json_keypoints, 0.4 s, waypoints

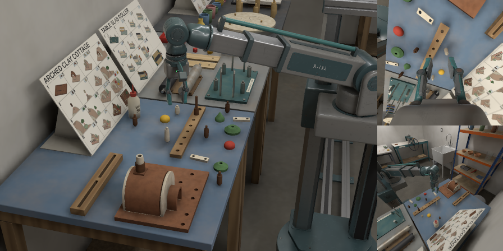R 312 -570 185, 0 0 -100, 51 -86 0, 36. Base. Camera 1691 -149 942, -83 -23 -51, -27 96 0
{"arm": {"points": [311.8, -570.4, 305.1, 298.1, -546.5, 185.0, 326.6, -594.5, 185.2]}, "base": [0.0, 0.0, 0.000]}

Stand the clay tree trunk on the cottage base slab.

{"arm": {"points": [150.6, -561.6, 282.0, 136.8, -537.3, 162.0, 164.5, -585.7, 162.0]}}
